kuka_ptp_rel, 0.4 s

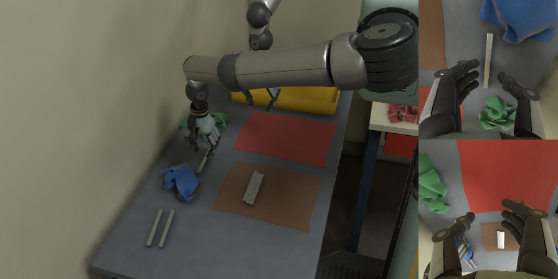R joints 98 37 -124 116 -60 -6 -15, 439 -189 158, 0 1 -100, -100 0 0, 49, tips 0 -34 145, 23 32 146, 0 33 146, -23 33 146. L joints 73 -7 -107 40 -67 0 -37, 593 -12 58, 1 0 -100, 100 5 1, 34, tips 0 26 145, 23 -25 147, 0 -25 147, -23 -25 147. Torso joints 871. Base. Camera 96 1051 998, 32 -72 -61, -93 -35 -7

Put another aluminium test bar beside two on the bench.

L: PTP_REL {A1 -3.88, A2 -4.09, A3 -3.23, A4 -9.81, A5 3.34, A6 2.72, A7 -3.93}
L: GRIP(34.0)
